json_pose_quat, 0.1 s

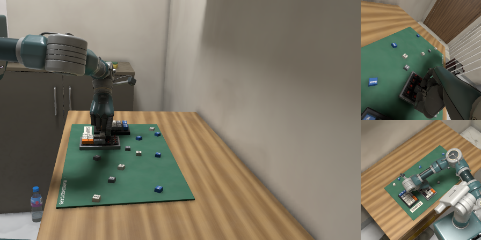R 474 -10 40, 0 1 -100, 17 -98 -1, 8, tips 17 30 107, 18 63 108, 7 43 67, -10 41 59, -22 40 53. Base. Camera 634 -1065 463, 8 95 -32, 99 -5 9
{"arm": {"position": [0.474, -0.010, 0.040], "rotation": [0.007, -0.996, -0.087, -0.003], "gripper": 0.008, "thumb": [0.017, 0.030, 0.107], "index": [0.018, 0.063, 0.108], "middle": [0.007, 0.043, 0.067], "ring": [-0.010, 0.041, 0.059], "little": [-0.022, 0.040, 0.053]}, "base": [0.000, 0.000, 0.000]}

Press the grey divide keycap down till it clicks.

{"arm": {"position": [0.469, 0.003, 0.040], "rotation": [0.037, -0.995, -0.087, 0.001], "thumb": [0.018, 0.031, 0.106], "index": [0.018, 0.064, 0.108], "middle": [0.007, 0.043, 0.073], "ring": [-0.010, 0.041, 0.061], "little": [-0.022, 0.040, 0.055]}}
